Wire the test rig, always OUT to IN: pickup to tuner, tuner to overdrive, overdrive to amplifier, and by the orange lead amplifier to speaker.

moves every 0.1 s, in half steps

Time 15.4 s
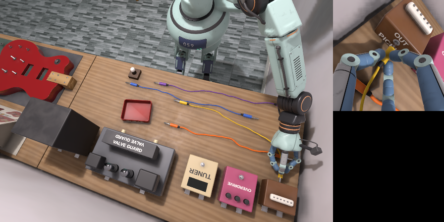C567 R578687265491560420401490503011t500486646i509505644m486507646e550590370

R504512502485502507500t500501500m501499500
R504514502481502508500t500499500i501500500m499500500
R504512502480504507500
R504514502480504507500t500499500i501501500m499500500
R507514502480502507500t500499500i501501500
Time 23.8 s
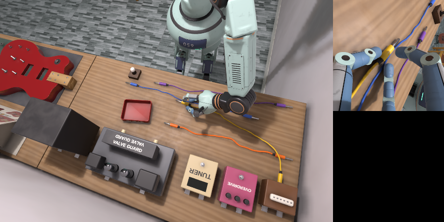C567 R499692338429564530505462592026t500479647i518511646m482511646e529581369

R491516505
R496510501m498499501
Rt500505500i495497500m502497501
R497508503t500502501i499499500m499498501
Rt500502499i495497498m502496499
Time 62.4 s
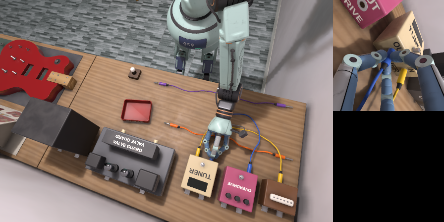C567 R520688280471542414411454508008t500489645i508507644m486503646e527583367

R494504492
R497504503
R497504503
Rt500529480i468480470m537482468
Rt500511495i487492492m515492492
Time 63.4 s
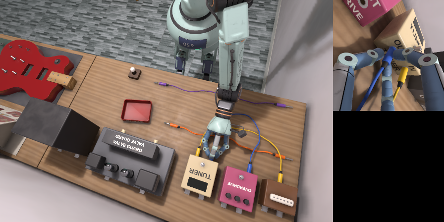C567 R519689280471542414411455508021t500482646i515510645m482507646e527583367

Rt500495501i506502502m498505501
Ri502500501
Rm500503500
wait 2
R507480515t500501500m500500501
R513460531500498500500m500499500
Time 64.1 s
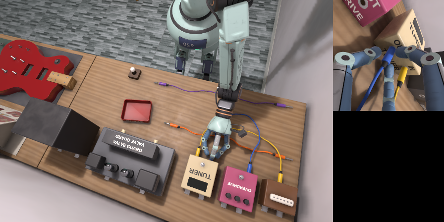C567 R520687281471542414411455508027t500478647i519511646m482512647e528581369

R524448547501488502500
R533446558504478502500
R538456557505470503500
R541472552505464503500
R543484545507462502500
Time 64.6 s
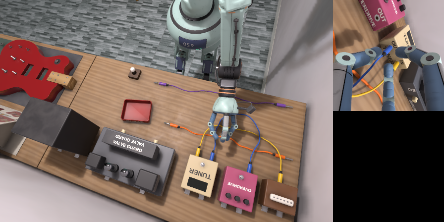C567 R530675295489544411413453488026t500479647i519511646m482511646e526566379

R542488540508460504500
R539494537508460504500
R538496536507460502500
R537498534507462502500
R536498533507462505500
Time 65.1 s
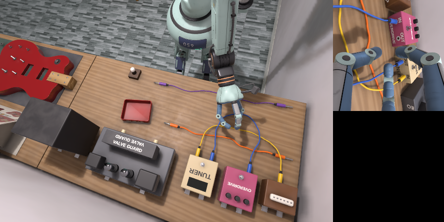C567 R541673306519550416424453455026t500479647i519511646m482510646e521559385

R537498532507460505500
R537498532507460502500
R536498530507462502500
R536498530507460502500
R536500530507460502500
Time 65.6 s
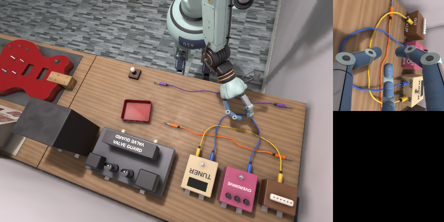C567 R553673315545556431447454429026t500479647i519511646m482510646e518556388

R537500532508462504500
R540500532507462505500
R543502532505462503500
R545508535507462502500
R551512538507460502500
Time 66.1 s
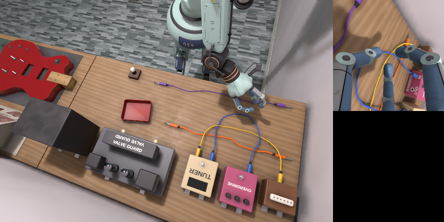C567 R564674325564561454477458412026t500479647i519511646m482510646e517556389

R555518543507460502500
R556524545507464502500
R552528543504476502500
R542528535503488500500
R525518521
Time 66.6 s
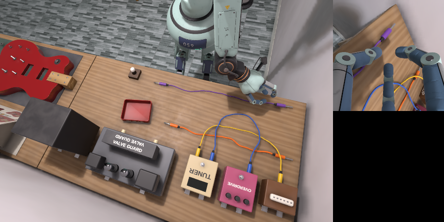C567 R578680336572564475502462408026t500479647i519511646m482510646e523560385

R508506506500498500500
hold
hold
R512506495
R525514489500496500500
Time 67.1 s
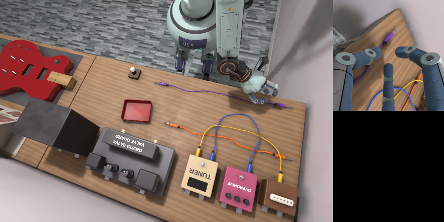C567 R580681337573564475503462408026t500479647i519511646m482510646e524561384

R537524485500494500500
R541528484500492500500
R542530485500494500500
R540532485500496500500
R532530489
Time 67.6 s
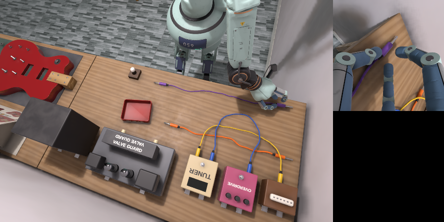C567 R591689333574564480508462408026t500479647i519511646m482510646e531569378

R522526492
R515520496
R509516498
hold
Rt500504501i495497500m504497500
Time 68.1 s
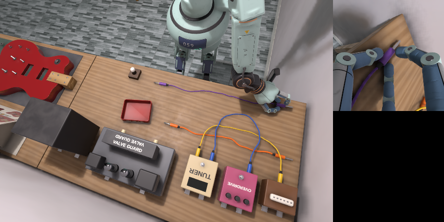C567 R595693332574564480508462408025t500481646i519511646m483511646e533573375

Rt500501501i498499500m501499500
R500506497t500502499i495497498m504497498
Rt500502499i495497498m505496498
hold
Rm503497499
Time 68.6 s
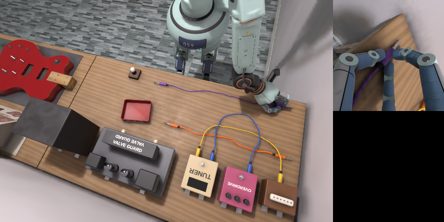C567 R595694332574564480508462408014t500486645i512507645m487509645e534573375

hold
hold
R500500500t500503499i498499499m504496498
R499496498i497498499m505496498
R497480497i498499499m504496498
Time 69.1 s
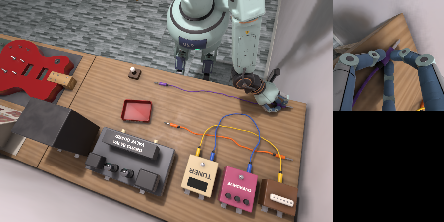C567 R595694332574564480508462408011t500486645i510506644m487508645e534573375

R493464495t500501500i501501501m501498500
R488446492500508500500
R483438489500520500500
R477440485500528500500t500503499
R472452482500534500500m502497498
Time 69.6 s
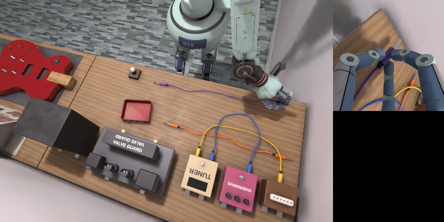C567 R591680329571564471497462408013t500485646i511506645m487508646e530562384

R468464477499538498500
R467474476497538497500m503497498
R468482477497536497500
R469488476497536497500
R469490476497538497500
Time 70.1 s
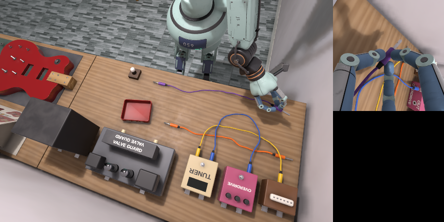C567 R581673321556562445461461417012t500486646i511507645m487508646e529556390

R469494476499538498500
R471498478500538500500
R469500476500538500500
R471500475500538500500
R471500475500538500500t500503499i499499500m503496499
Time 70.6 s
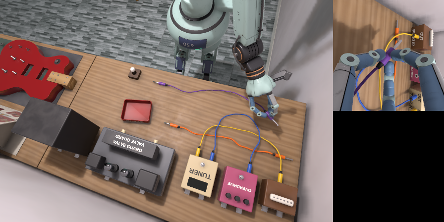C567 R572672314534561429435461435012t500486646i511507645m487508646e531555391

R472500476500538500500t500504499i498499499m504496498
R471500475500538500500i497498499m504495498
R470502473500538500500t500505498i497498498m505495497
R470502473500538500500t500506498i497498499m506494497
R470504473501538502500
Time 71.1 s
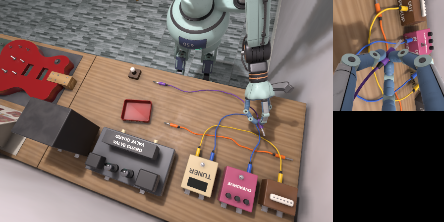C567 R563673306508562422416461461008t500487646i507504643m488508646e535557391

R467506470501538502500
R463510468503538500500t500504498m505494497
R462514467504538499500t500505497m506493496
R459524464504538499500t500504498i501501500m504494497
R457534458502534499500
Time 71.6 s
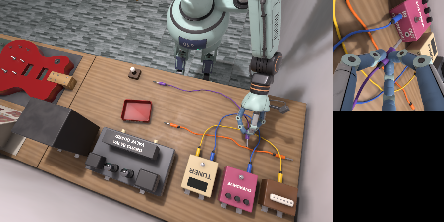C567 R553676298483564425408462488008t500487646i507504643m488508646e538563385

R459542454500522500500t500503499i502501501m503495498
R464544452t500504498
R475536458500502500500i500499500m504494497
R484526469t500506497i498499499m505493497
R493512482t500505498i499499499m505494497
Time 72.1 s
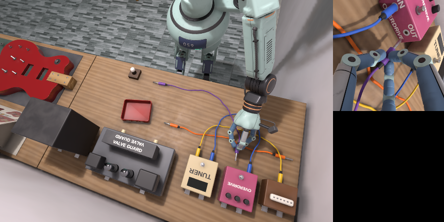C567 R544687287475565428408462497008t500487646i507504643m488508646e538573376

R498504494t500503499i502501501m502495499
hold
hold
hold
hold
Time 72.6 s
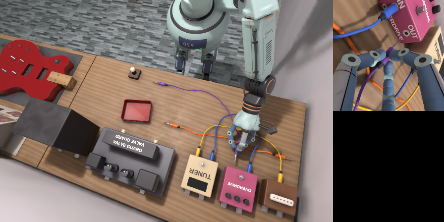C567 R544687286476564427408462497011t500486646i509505644m486508647e538574375

R496500485498500501500
R490500472
R490500472497500500500
R492500478
R494500484
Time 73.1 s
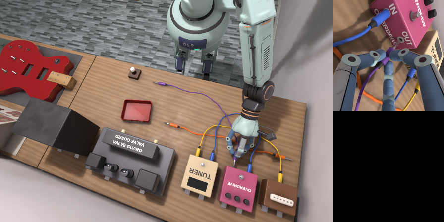C567 R542687280475563426408462498011t500486646i509505645m486508647e536576373

R496498485m504496497
R496498485
R494500487
R496500493
R500500497
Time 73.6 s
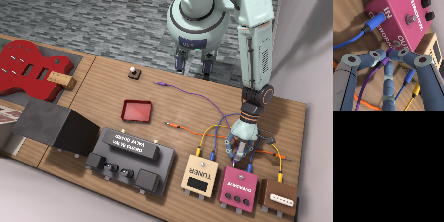C567 R541687278475563426408462498011t500486646i509505645m487508646e536578372

hold
hold
R498506501493500504500t500503499m503497499
R498512504484500506500t500501500m501499500
R501514504480500507500t500499500m499501500
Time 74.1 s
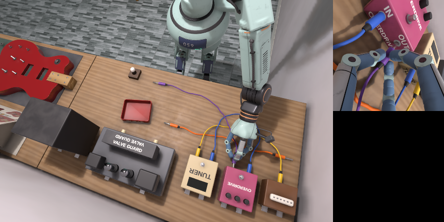C567 R541688278474557422409459501011t500486647i509505645m487509647e537579371

R501514504478500508500m499500500
R501516504478502508500t500498500i502501500m498500500
R501512504480502507500
R501510504488500505500
Rm500499500
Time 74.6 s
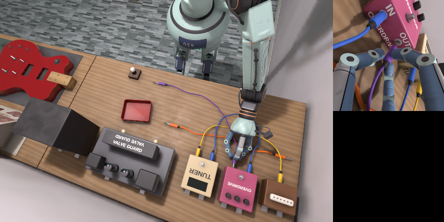C567 R541690279471542414411455508016t500484647i513507645m485509647e540586369

Ri498499499
Ri497499499
Rt500505500i501502501m504498500
Ri502502501m505498500
Rt500505500m505498500
Rt500501499i499500500m502499499
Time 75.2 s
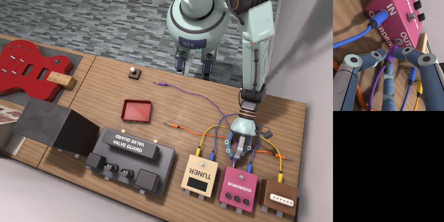C567 R541690279471542414411455508013t500487647i515509646m488507647e541587369

Rt500515491i480488488m519489487
Rt500526482i467481474m531481472
R499500498t500527481i466481472m532481471
R498498494t500529479i463479467m534480467
R495496488t500531476i460477461m537478462
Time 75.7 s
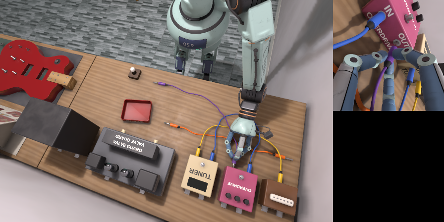C567 R541689278471542414411455508008t500490645i513508645m491506645e540586369

R495498481t500533473i458476455m539477456
R491500474m539477457
R487502469i459476456
R486502462t500534472i460476458
R484502456
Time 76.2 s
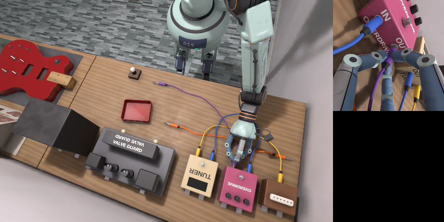C567 R540689276471542414411454508008t500489645i511508644m488503645e540587368

R485502460i462476460m542480456
R486502470
hold
Rt500531475i468473465
Rt500523481i474473470m537501470
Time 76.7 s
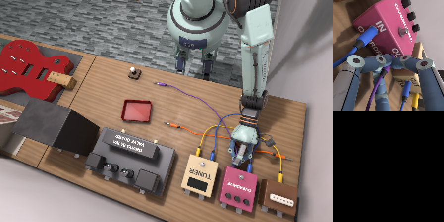C567 R541688271471540413411454508006t500499640i500512639m491483637e539588367

hold
R484510493
R485508489t500524480i473473468m538500469
R487508485t500525479i473472468m539499467
R487508482t500524482i475472472m538500471
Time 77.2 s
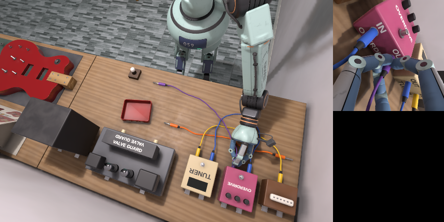C567 R541688271472540413411454508006t500499641i499513639m490483638e539589367

Rt500520486i478474478m536502477
R486508483t500517488i482476482m533504481
Rt500514490i485478486m530506485
Rt500511493i489480490m527507490
Rt500509495i492481493m524509492
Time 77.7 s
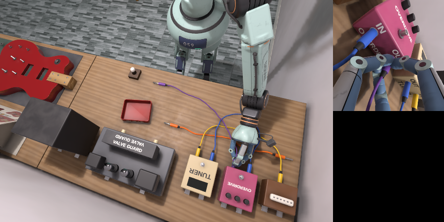C567 R541687271471540413411454508006t500500641i499512640m489483639e539589367

Rt500507496i493483494m523510494
R487508488t500505498i495485496m520511496
R490508498t500504498i496486496m519512497
R494508505t500503498i497487497m518513498
Rt500502498i497487497m516513498
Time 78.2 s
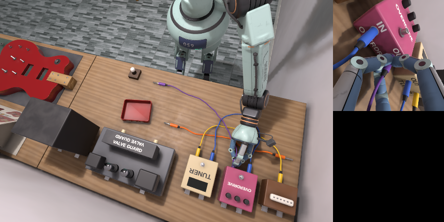C567 R541688271471541413411455509004t500499642i501512642m489485641e540588367

Rt500501499i495492497m513508498
Rt500494502i501496500m507511501
R493506501t500485504i510501503m497517504
Rt500481504i514504504m491520505
Rt500483503i514504503m490522505
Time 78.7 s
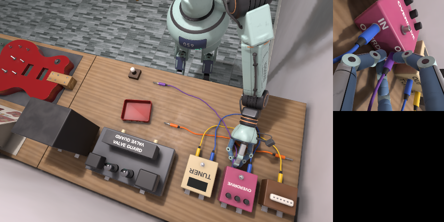C567 R541689272471542414411455508014t500487645i509512645m484494644e539588367

Rt500488501i513499502m492518503
Rt500493501i506499501m495512502
Ri506498501m501506500
Ri505499502m504501500
hold
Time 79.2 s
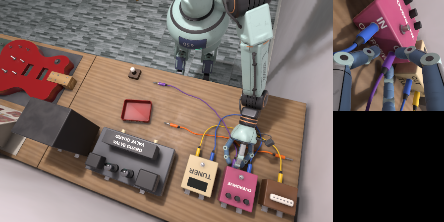C567 R540689272471542414411455508030t500476647i518511646m480513647e539588367

Ri505499502m503498500
Rt500500499
Rt500501500
R503494503t500502499i499499500m502498499
R506476516t500507498i493496497m508495496
R506458535500502500500t500502500i499501500m500499500
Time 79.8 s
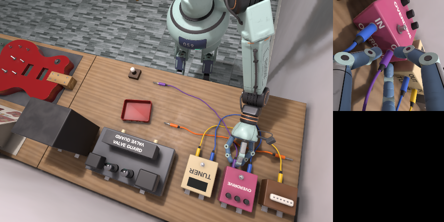C567 R541685274471542414411455508021t500480646i516508645m484510646e539586369

R498446557502508499500
R488448573502516496500
R475458579502528496500
R465474576503536495500m499501500
R463486571503538495500
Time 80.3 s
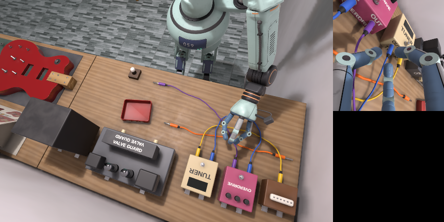C567 R535674294455545423413458526025t500479647i518510647m482510647e540571378

R463494562503538495500
R462498558503538495500
R463498555503540495500
R464498551505538493500
R466498550505538493500
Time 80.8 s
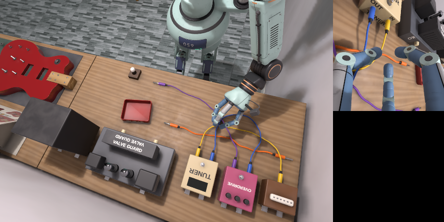C567 R524674309435551443424462553026t500479647i518510647m481511647e541567382

R466498550503538495500
R467498548503538495500
R466498547503540495500
R466498547503538495500
R466498547505538493500
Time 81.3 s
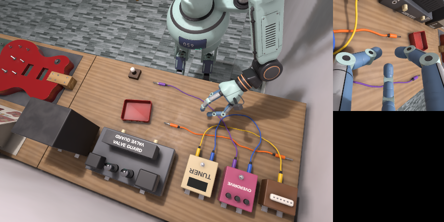C567 R515673324422556470445464575026t500479647i518510647m481511647e539565383

R465498548505538493500
R465498548503536495500
R462498551503536495500
R460500552503538495500
R460504555505538493500
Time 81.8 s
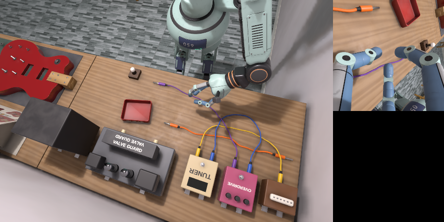C567 R505673338421561499472464589026t500479647i518510647m481511647e534563383

R457508560505538493500
R453514566503536495500
R450524571503534495500
R452528567505528496500
R460530555503516497500
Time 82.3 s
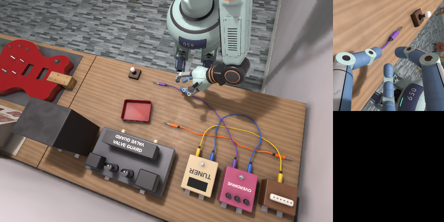C567 R492679357427564524497462592026t500479647i518510647m481511647e526562383

R474524538
R490512519
hold
hold
hold
R484508503
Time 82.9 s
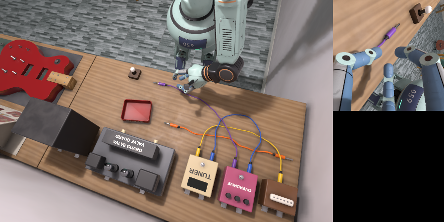C567 R490681360427564525497462592026t500479647i518510647m481511647e524562382

R468516509500498500500
R455522512
R449524511500496500500
R448528513
R451532513498496501500
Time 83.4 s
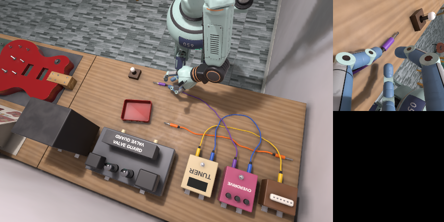C567 R478687363427564523495461592026t500479647i518510647m481511647e518565379

R459532511
R472528508
R482524507
R490516503
R496510501
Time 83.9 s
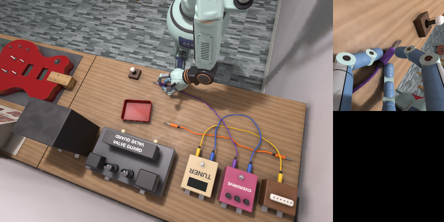C567 R471693365426564522494462592024t500481645i518510647m483511646e514569375

R497508503502500499500t500508501i495498500m508494501
hold
Rt500502501i495497500m503496500
Rt500496501i495497500m498498499
Ri495497500
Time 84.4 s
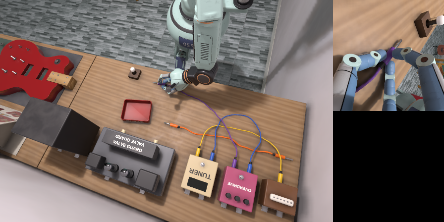C567 R471694365426564522494462592013t500487646i513507647m488510647e514570375

Rt500502500i497498498m505494498
Rt500504499i497498497m507493497
hold
Rt500503499
hold
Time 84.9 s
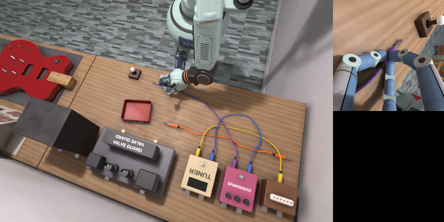C567 R471694365426564522494462592009t500488646i508505644m488510647e514570375

hold
R498502501t500504499i498499499m508492496
R498496501
R499482498t500505498
R500466494500498500500m506493497
R504448489500488500500t500504498i502501501m502494498
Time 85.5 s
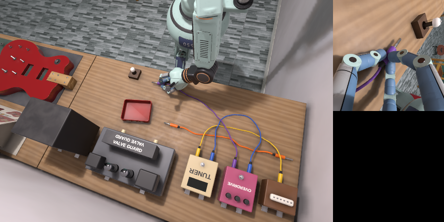C567 R471690365426564521494462592007t500487647i507504643m490510647e514567378

R507438484500478500500i503501501
R508444478500470500500
R508452472500464500500
R510464471500464503500
R510472468500464506500
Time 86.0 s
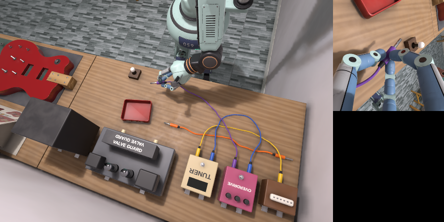C567 R473676358423564500468462587010t500487647i510505644m489510647e516555389

R510480465500462506500
R509484467500462503500
R509490467500464503500
R509494467500464503500
R510498465498462501500
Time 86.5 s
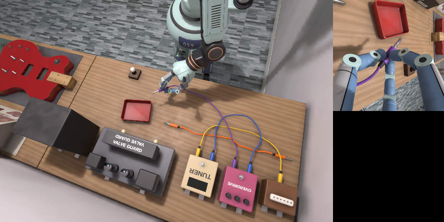C567 R475672347426561474442460571010t500487647i510505644m489510647e516552393

R509498467500462500500
R507500465500462500500
R507500465500462500500
R507502465499464498500
R507504465499464498500
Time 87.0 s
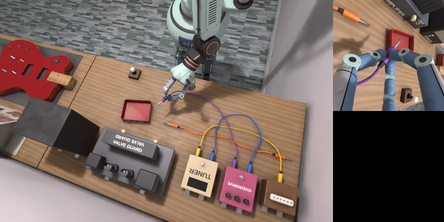C567 R478672337439561449421460547010t500487647i510505644m489510647e513551395

R507506462502462499500
R508506459502462499500
R508510457503462497500t500506497i498500500m503493498
R508516457503462497500t500507497i498499499m504492497
R508524454503462497500i497499499
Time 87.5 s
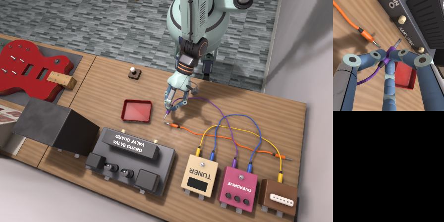C567 R481675326459563434410461519009t500487646i509505644m489509647e507552393

R507532450502464499500t500508497m506491496
R503542445500474500500i498499499
R498546442499486498500t500507497
R494538450
R493526464
